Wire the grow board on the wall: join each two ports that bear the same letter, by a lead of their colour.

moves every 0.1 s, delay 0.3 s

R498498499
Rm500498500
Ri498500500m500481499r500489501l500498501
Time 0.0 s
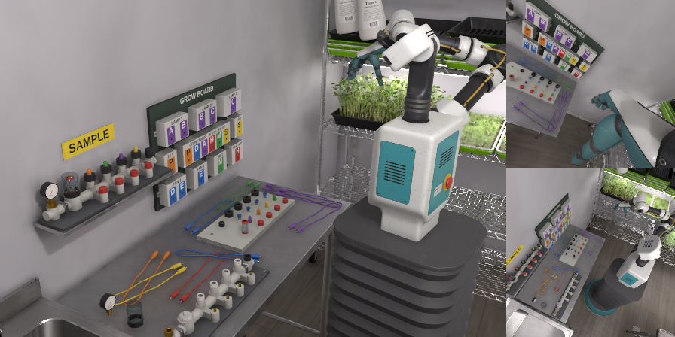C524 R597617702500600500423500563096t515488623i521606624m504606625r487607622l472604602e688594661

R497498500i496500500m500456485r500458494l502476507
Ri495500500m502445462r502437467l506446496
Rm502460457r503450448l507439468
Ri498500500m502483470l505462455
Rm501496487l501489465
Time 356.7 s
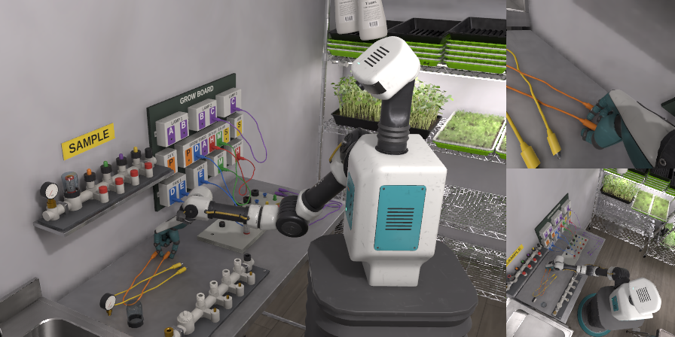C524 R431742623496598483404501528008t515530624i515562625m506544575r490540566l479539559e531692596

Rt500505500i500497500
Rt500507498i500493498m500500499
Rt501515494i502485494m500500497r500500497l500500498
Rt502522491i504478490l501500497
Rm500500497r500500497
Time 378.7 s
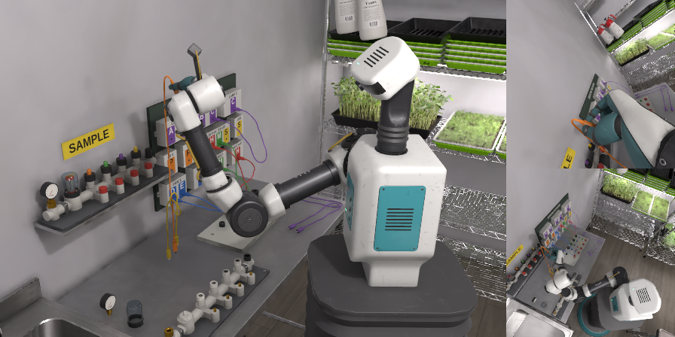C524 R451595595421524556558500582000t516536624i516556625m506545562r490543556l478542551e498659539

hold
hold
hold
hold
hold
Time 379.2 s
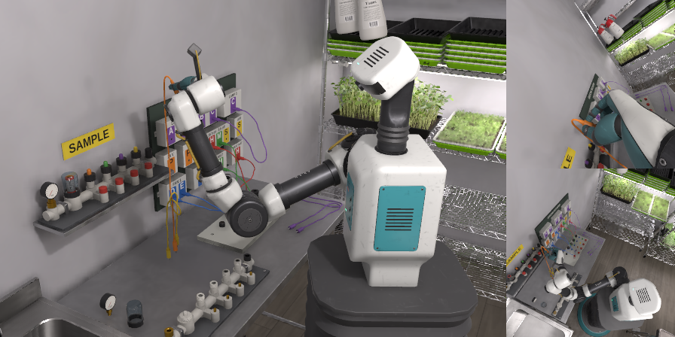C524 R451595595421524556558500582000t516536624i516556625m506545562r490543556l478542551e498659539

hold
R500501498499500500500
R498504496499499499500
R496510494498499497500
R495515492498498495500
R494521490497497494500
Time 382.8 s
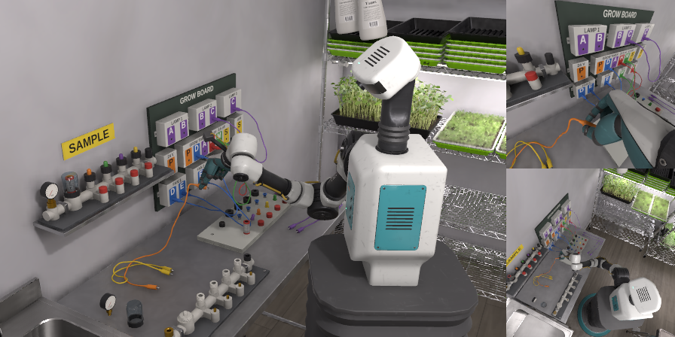C524 R462681627447584492486500599000t515536624i516556625m506545562r490543556l478542551e555689614

hold
hold
hold
R498499498
hold
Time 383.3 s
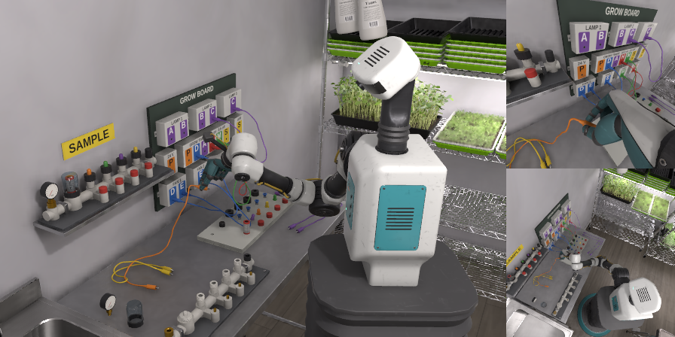C524 R462682627448585491484500599000t515536624i516556625m506545562r490543556l478542551e556688617

hold
hold
Rt504522491
R500498499
R499498498
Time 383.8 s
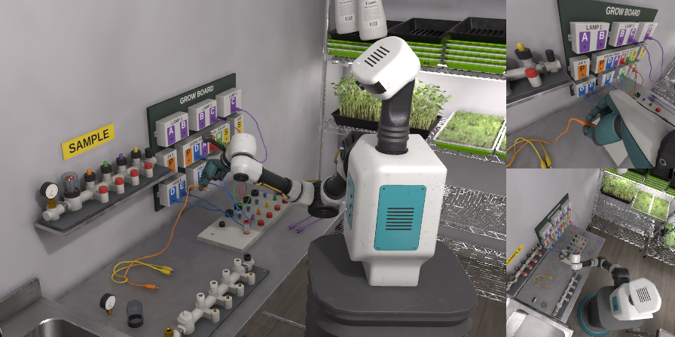C524 R462682626448585491484500599000t515536624i516556625m506545562r490543556l478542551e556689616

R497498496 B500500497
R495498493500499500500 B500500494
R493498491501498500500 B500500491
R490498489501497500500 B500500488
R488499487500497500500 B500500485
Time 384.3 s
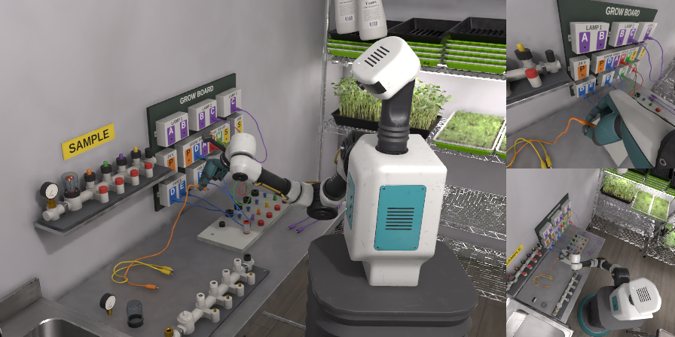C524 R462682627448585492485500599000t516536624i516556625m506545562r490543556l478542551e555689615

R487499485500497500500 B500500483
R486498483500496501500 B500500481
R484498482500496501500 B500500479
R483498481500496500500 B500500478
R483499481500495500500 B500500477
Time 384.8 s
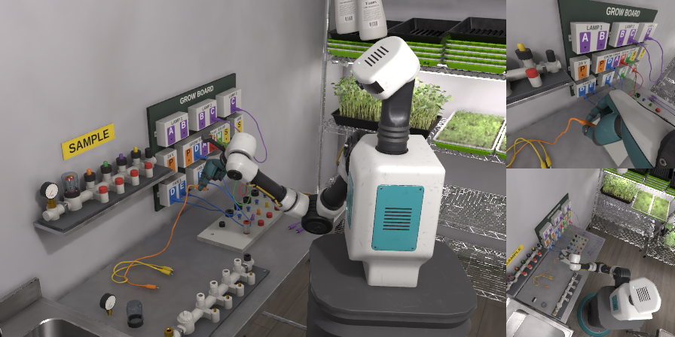C524 R461682626448585492485500599000t516536624i516556625m506545562r490543556l478542551e550695604

R483499480500495500500 B500500477
R483499481500495500500 B500500476
R483497481500496500500 B500500477
R484498481500496500500 B500500478
R485498482501496501500 B500500480
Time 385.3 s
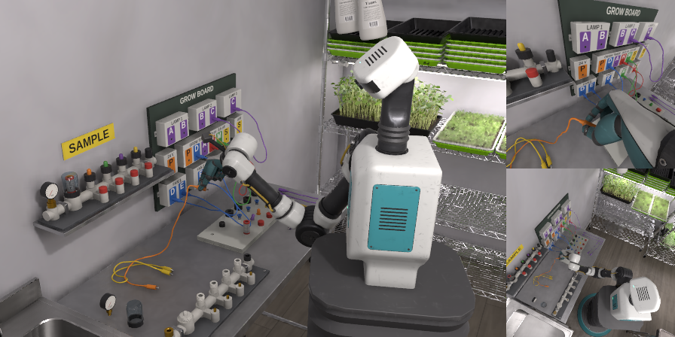C524 R461682626448585491484500599000t516536624i516556625m506545562r490543556l478542551e546698592

R486499484501496501500 B500500481
R488498486500496500500 B500500483
R490498488500497500500 B500500485
R492498490500498500500 B500500488
R494498492 B500500491
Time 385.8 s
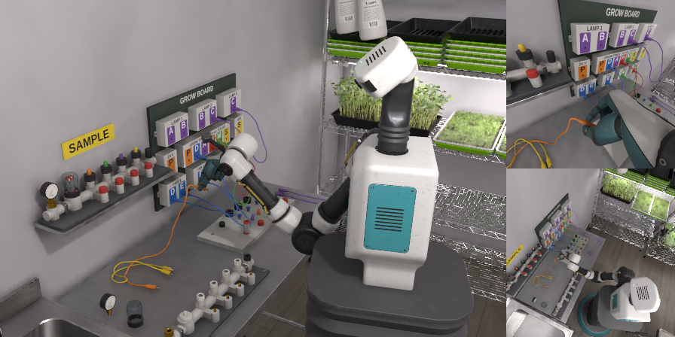C524 R461682626447585492485500599000t516536624i516556625m506545562r490543556l478542551e543698582

R496498494500499500500 B500500494
hold
R500498498
hold
hold
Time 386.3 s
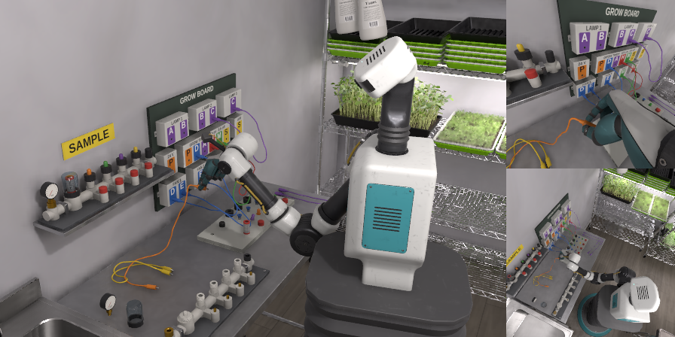C524 R461682627448585492485500599000t516536624i516556625m506545562r490543556l478542551e541697579

R503502504500501499500
R506507511500503497500
R512516523500506494500
R518522533500508492500
R524524542500510490500
R528522547501512490500
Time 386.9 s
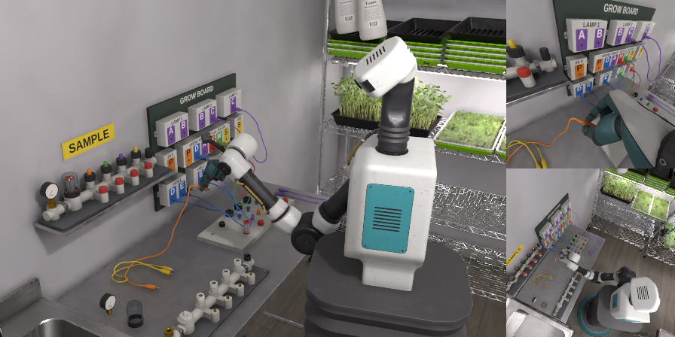C524 R463684630450586493488501599000t516536624i516556625m506545562r490543556l478542551e542697581

R532518551501514491500
R534511552500514492500
R534500552500515495500
R535490551501516498500
R534477548502516502500
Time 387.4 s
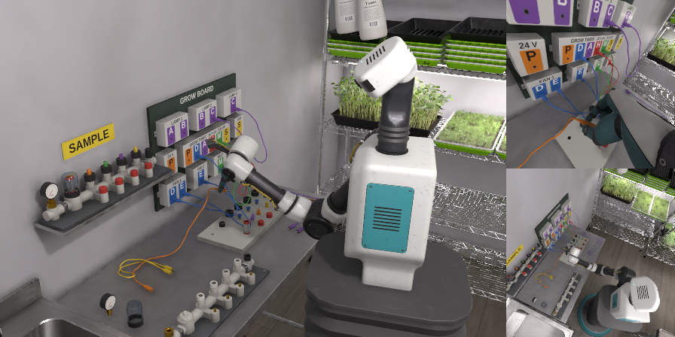C524 R477697655464593502508501600000t516536624i516556625m506545562r490543556l478542551e553696598

R532465543503514505500
R528454537503513508500
R525449530504512509500
R521447523505510510500
R518452516504508509500
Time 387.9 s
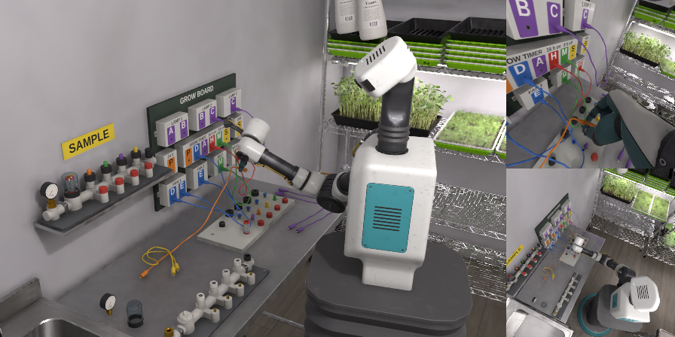C524 R494687681465593513534499594000t516536624i516556625m506545562r490543556l478542551e565684618

R513463509503505506500
R508476504502503503500
R503488501501502502500
hold
hold
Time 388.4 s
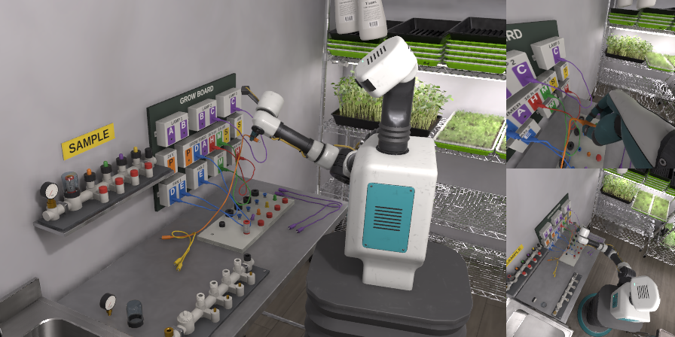C524 R503665692455586525548500588000t516536624i516556625m506545562r490543556l478542551e576668633

hold
hold
hold
hold
R501498499
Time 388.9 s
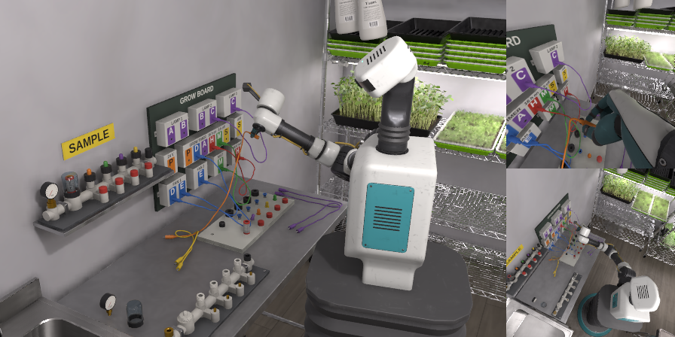C524 R503663692454585526549500587000t516536624i516556625m506545562r490543556l478542551e576667634

hold
hold
hold
R496495495501500501500
R492491491503500503500
